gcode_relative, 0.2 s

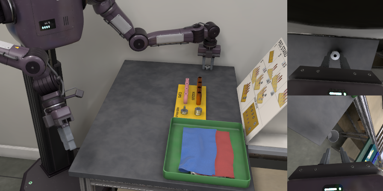R 574 -193 943, 53 0 -85, 85 0 53, 31. L 323 722 846, -6 7 -100, 75 66 0, 29. Base. Camera 1357 -510 1604, -68 53 -51, 62 79 -1

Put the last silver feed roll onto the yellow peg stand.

T2 G91 G1 X1.4 Y-1.2 Z4.9 A0.0 B0.0 C0.0 S0.0
